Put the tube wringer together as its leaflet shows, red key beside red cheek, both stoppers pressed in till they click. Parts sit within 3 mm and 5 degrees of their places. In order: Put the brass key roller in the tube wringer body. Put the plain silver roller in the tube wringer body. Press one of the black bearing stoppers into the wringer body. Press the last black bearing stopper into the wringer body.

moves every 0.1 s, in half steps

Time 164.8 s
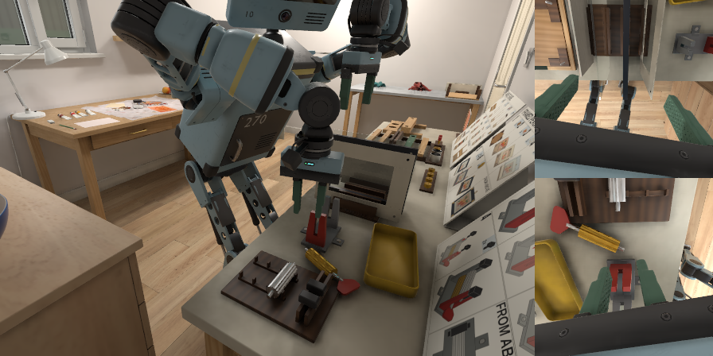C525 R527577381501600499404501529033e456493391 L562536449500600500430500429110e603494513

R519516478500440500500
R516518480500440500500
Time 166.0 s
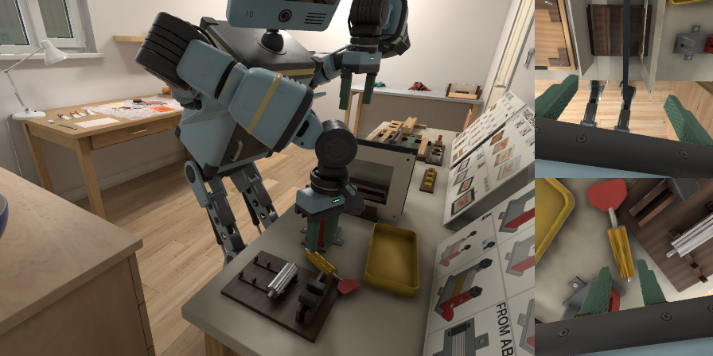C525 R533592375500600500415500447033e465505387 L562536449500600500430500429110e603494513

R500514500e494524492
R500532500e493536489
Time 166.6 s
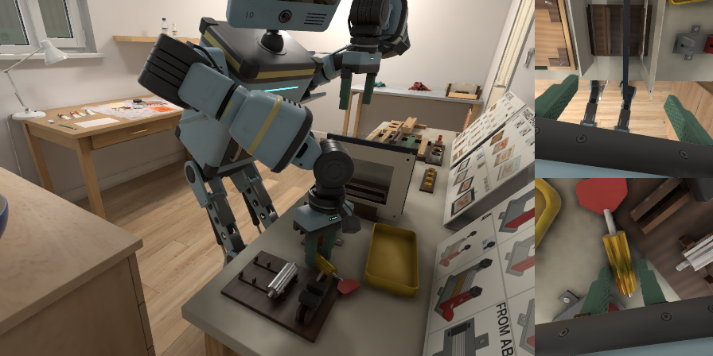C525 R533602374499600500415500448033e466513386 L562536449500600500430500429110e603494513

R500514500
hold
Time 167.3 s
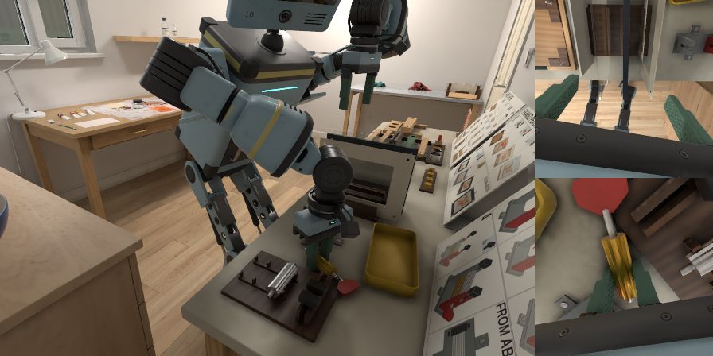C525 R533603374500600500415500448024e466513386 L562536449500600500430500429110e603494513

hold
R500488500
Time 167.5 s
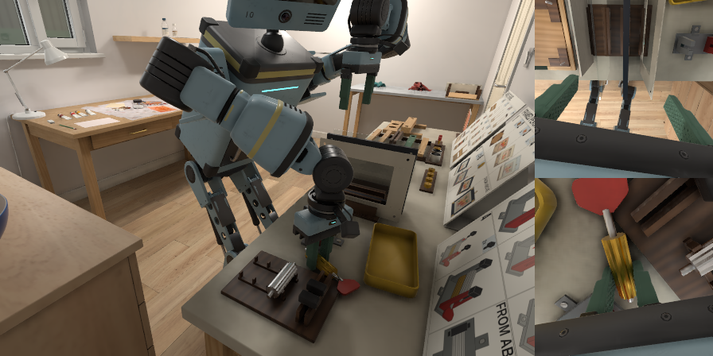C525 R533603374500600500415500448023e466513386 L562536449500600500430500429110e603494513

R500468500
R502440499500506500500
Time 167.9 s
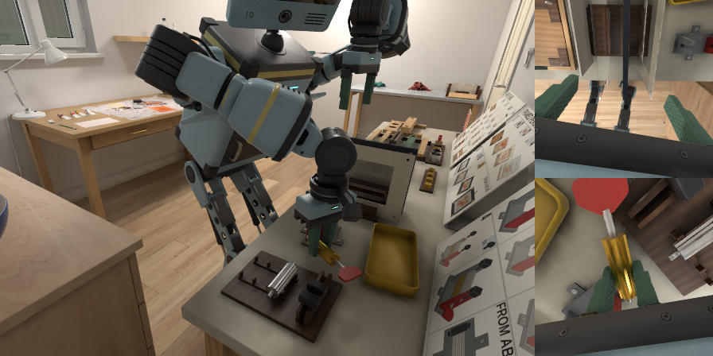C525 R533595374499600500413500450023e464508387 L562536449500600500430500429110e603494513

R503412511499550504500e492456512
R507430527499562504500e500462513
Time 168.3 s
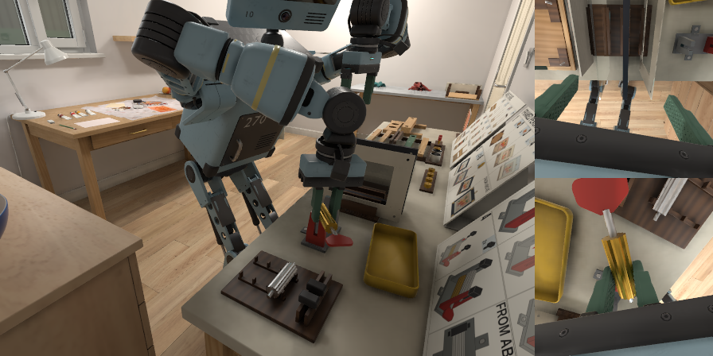C525 R535577380497600501400497493023e463500389 L562536449500600500430500429110e603494513

R520486566500568506500e519508499
R523496571499566504500e523508501
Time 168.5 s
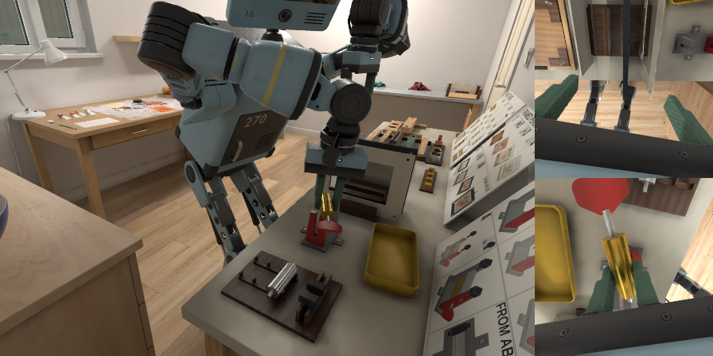C525 R537575387495600502402495518023e465501389 L562536449500600500430500429110e603494513

R521500575499562504500e527508502
R520506566499548502500e523516499
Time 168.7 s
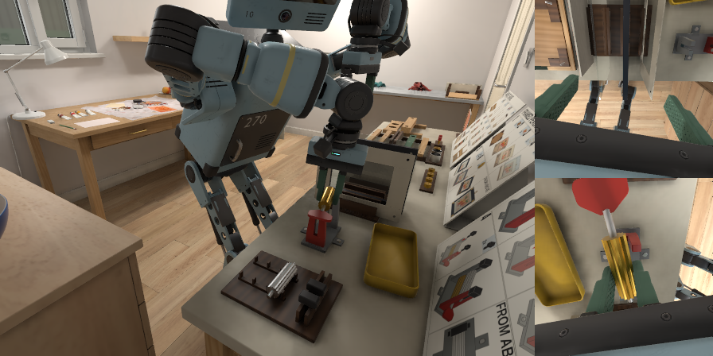C525 R539575395494600503409493541023e468502389 L562536449500600500430500429110e603494513

R514514544500528500500e516520496
R506516523502512501500e511510499
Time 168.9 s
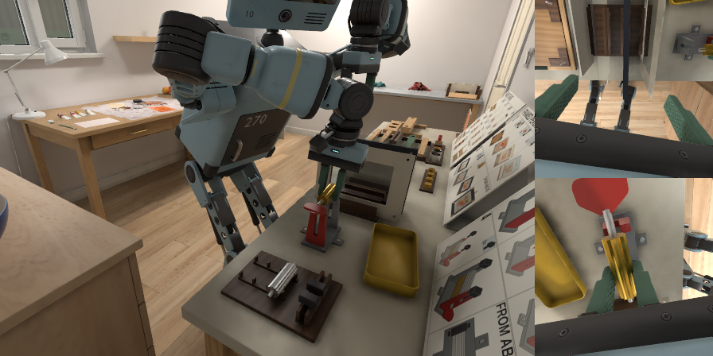C525 R541577400494600503414493551023e470504389 L562536449500600500430500429110e603494513

R502508509e508504500
hold
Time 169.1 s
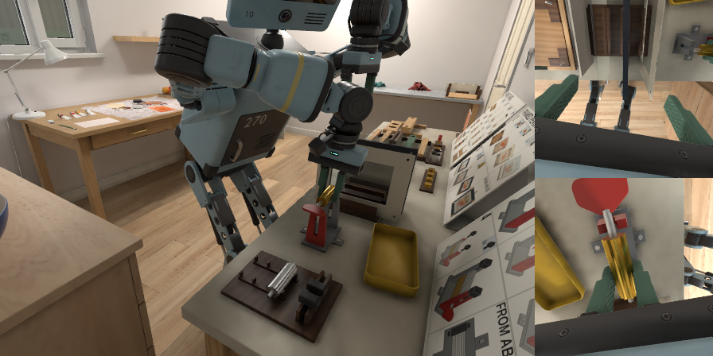C525 R541578401494600504415493552023e471505389 L562536449500600500430500429110e603494513

hold
hold
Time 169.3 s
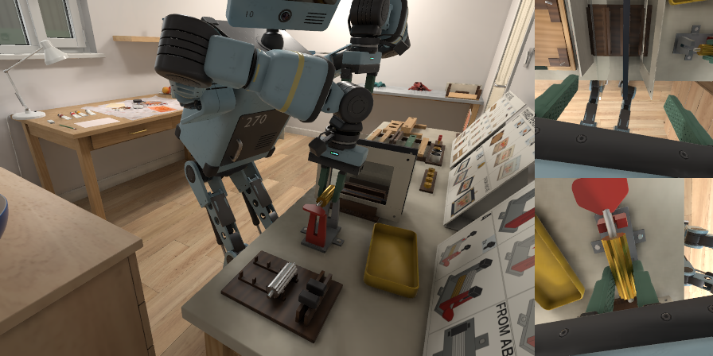C525 R541578402494600504415493552023e471505389 L562536449500600500430500429110e603494513

R498510499498500499500
R498522501497500497500
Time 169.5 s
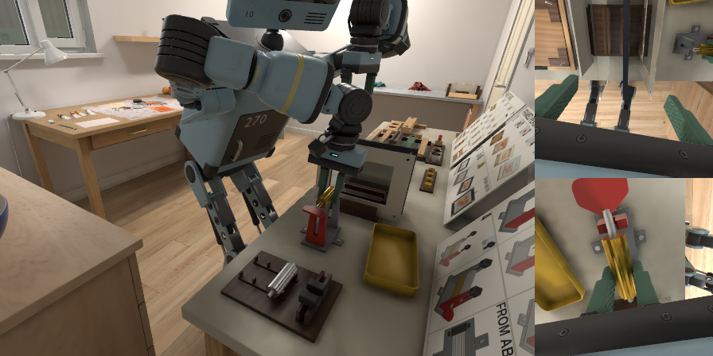C525 R541580401494600503415493552023e471505389 L562536449500600500430500429110e603494513

R498526501
R498524501499500498500
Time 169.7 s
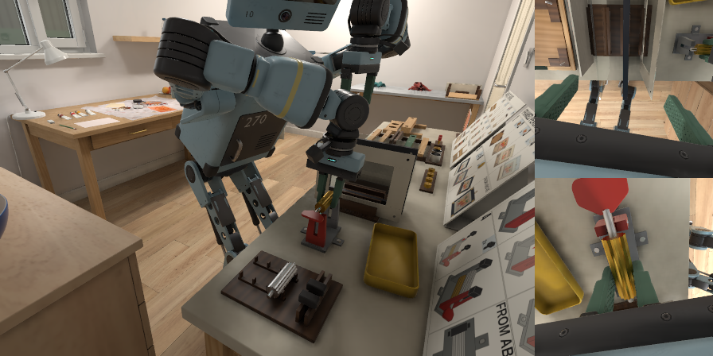C525 R541583402496600503415495552023e471506388 L562536449500600500430500429110e603494513

R500526500497500495500
R500532500495500494500
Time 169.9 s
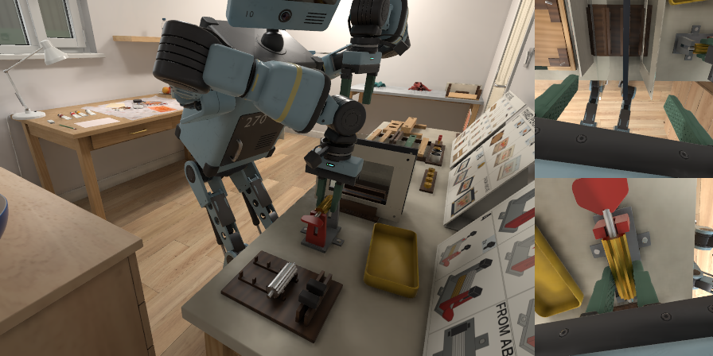C525 R541586401498600502415497552023e470507388 L562536449500600500430500429110e603494513

R499544502495500494500
R499552502496500493500
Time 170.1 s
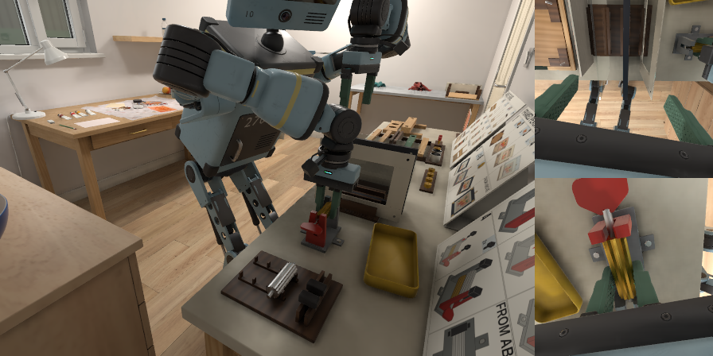C525 R541591401500600500415500552023e471508387 L562536449500600500430500429110e603494513

R499548502497502495500
R498534501499502498500
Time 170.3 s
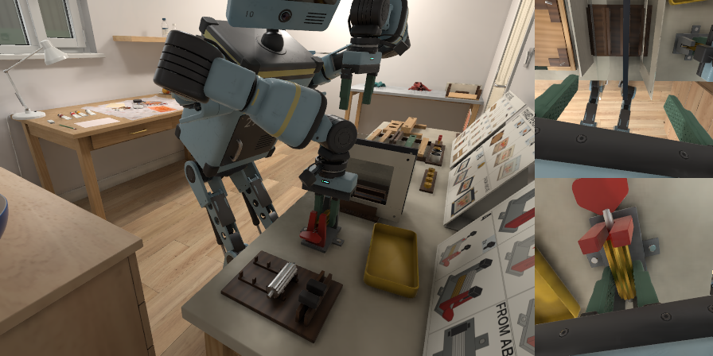C525 R541596401502600499415503553023e471511387 L562536449500600500430500429110e603494513

R498516501
R498504501500500500500
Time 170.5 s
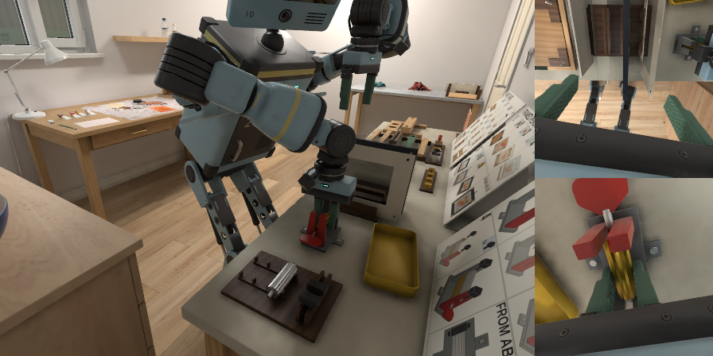C525 R541598401503600499415503553023e471511387 L562536449500600500430500429110e603494513

hold
hold
R498500501500502500525
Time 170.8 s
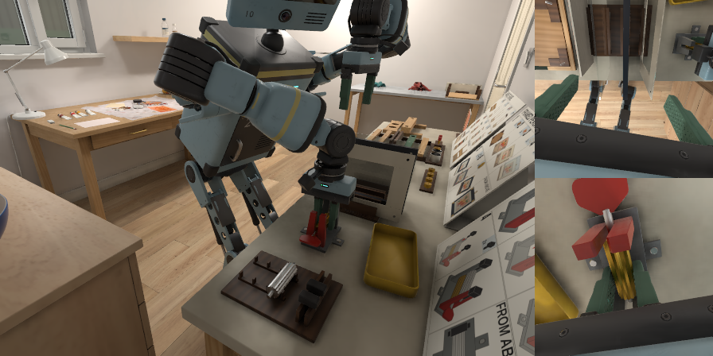C525 R541598401503600498415503552023e471512387 L562536449500600500430500429110e603494513

hold
hold
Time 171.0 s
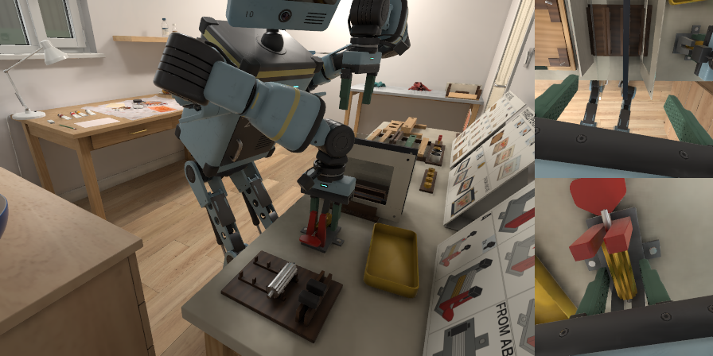C525 R541598401503600498415503553039e471512387 L562536449500600500430500429110e603494513

hold
R500496500
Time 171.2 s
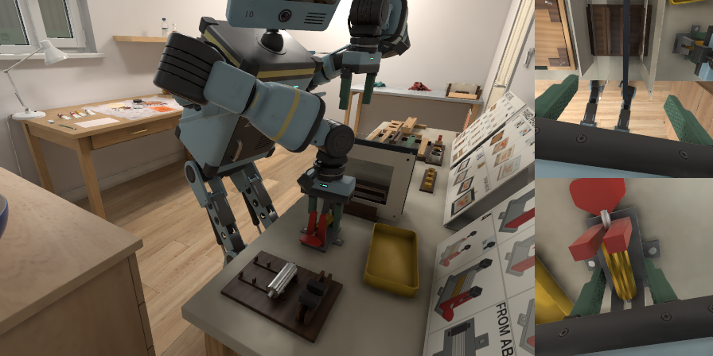C525 R541598401503600498415503553048e471511387 L562536449500600500430500429110e603494513

R502480501e494496500
R501460498e489488501
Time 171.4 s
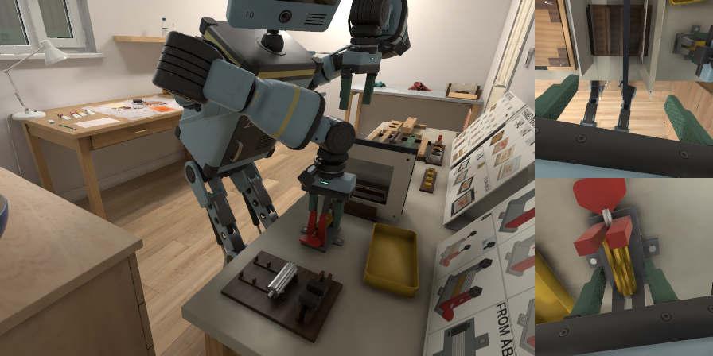C525 R541596402503600498415503553048e471511387 L562536449500600500430500429110e603494513

R497436495e482474503
R495420488e475464505
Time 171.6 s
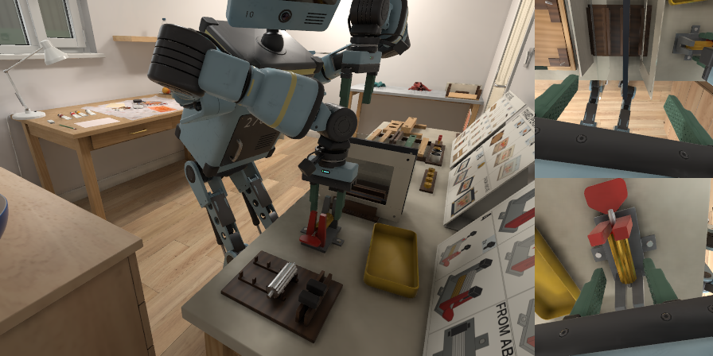C525 R541587401503600498415503553048e468508387 L562536449500600500430500429110e603494513

R479428465e458478500
R464444437499500502500
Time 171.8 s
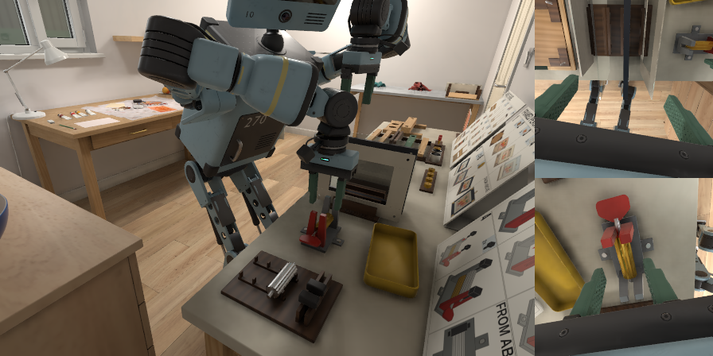C525 R538580396503600498415503553048e464506387 L562536449500600500430500429110e603494513

R451470419
R447492413501498502500
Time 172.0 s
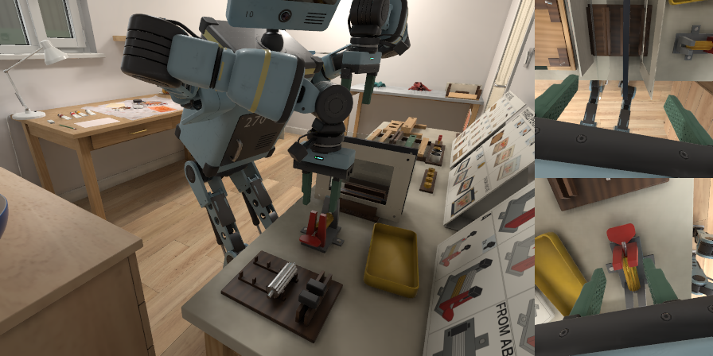C525 R534577390503600498415503553048e458505387 L562536449500600500430500429110e603494513

R445500411
R446502409501500502500e451520496
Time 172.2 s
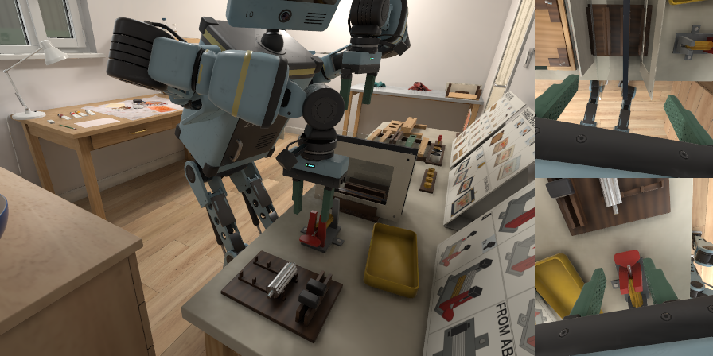C525 R527577378502600500415502552048e452506386 L562536449500600500430500429110e603494513

R446504409e459522496
R447510413499500502500e465520498
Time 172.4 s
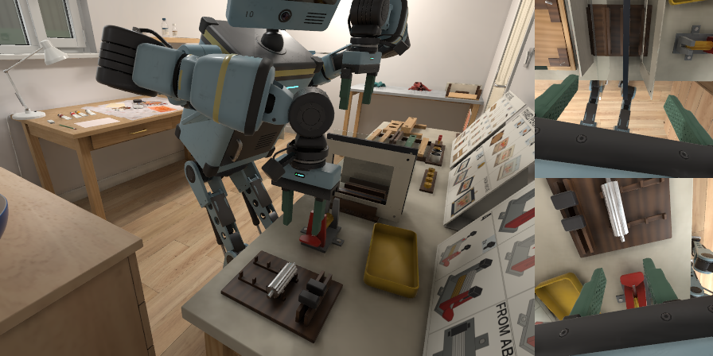C525 R521578368501600500415501552048e447509386 L562536449500600500430500429110e603494513

R453526426499498502500
R462542439
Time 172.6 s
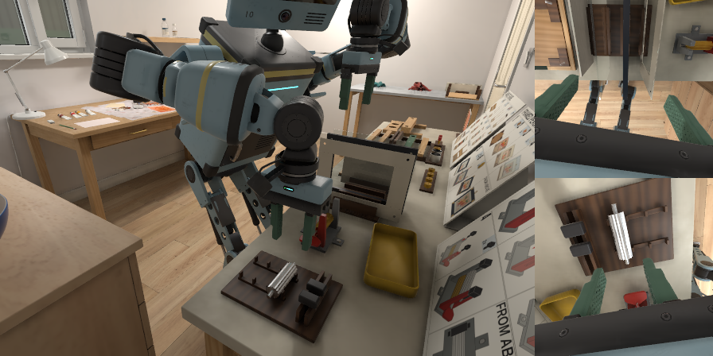C525 R517580362501600500415501552048e445511386 L562536449500600500430500429110e603494513

R478548462499500502500
R490542485
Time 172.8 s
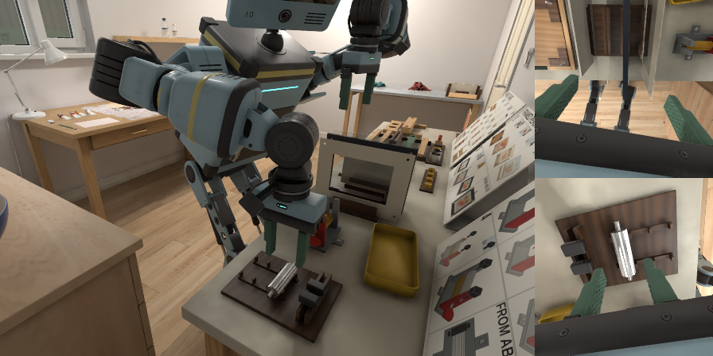C525 R514586357500600500415500552048e444513385 L562536449500600500430500429110e603494513

R497524497
R500508500
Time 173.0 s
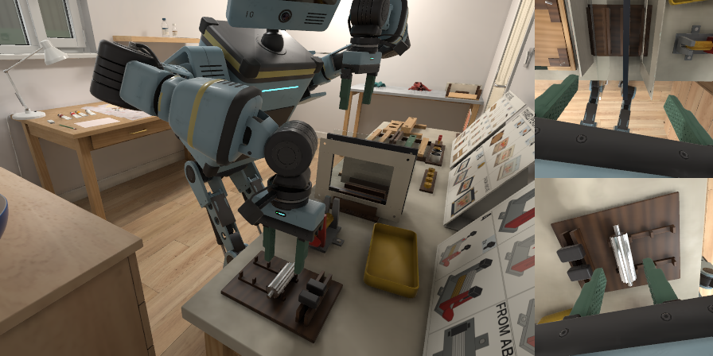C525 R514588357500600500415500552048e445514385 L562536449500600500430500429110e603494513

hold
hold
R500514500
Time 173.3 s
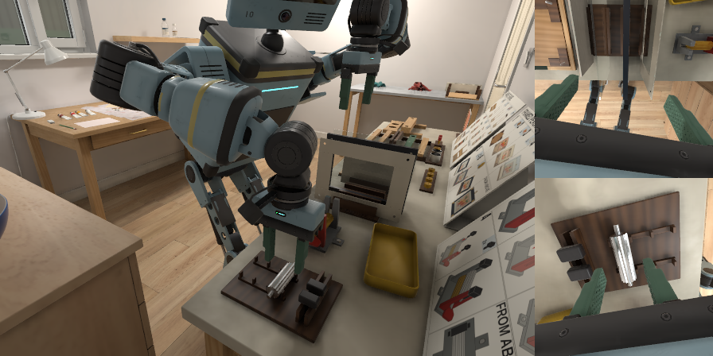C525 R514588357500600500415500552048e445514385 L562536449500600500430500429110e603494513

R500532500
R500544500
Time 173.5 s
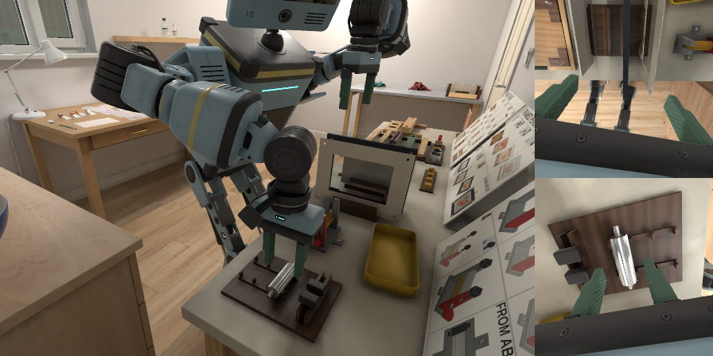C525 R514592357500600500415500552048e445515385 L562536449500600500430500429110e603494513

R500548500
R499540502
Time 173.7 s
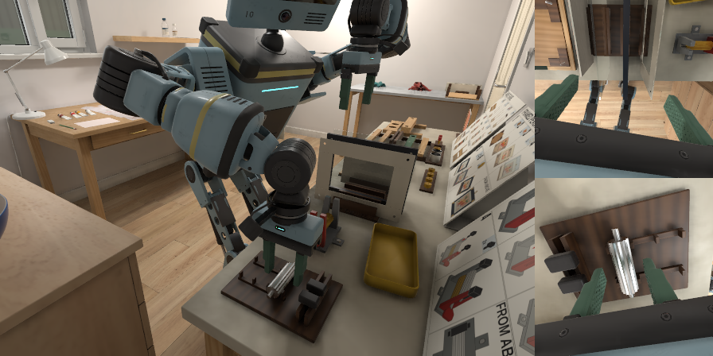C525 R514597357500600500415500552048e447517384 L562536449500600500430500429110e603494513

R498528501e503516497
R500514500e501512498
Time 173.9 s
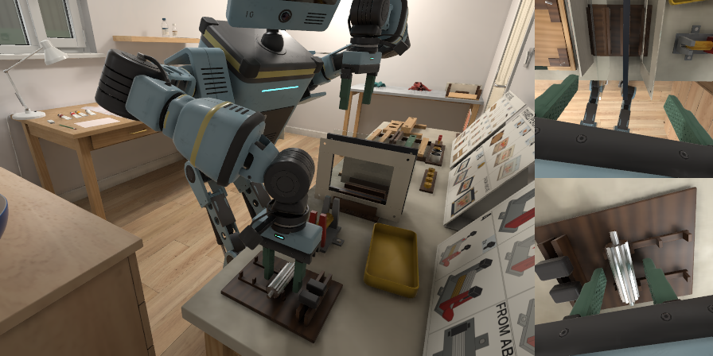C525 R514600357500600500414500552048e447519384 L562536449500600500430500429110e603494513

hold
hold
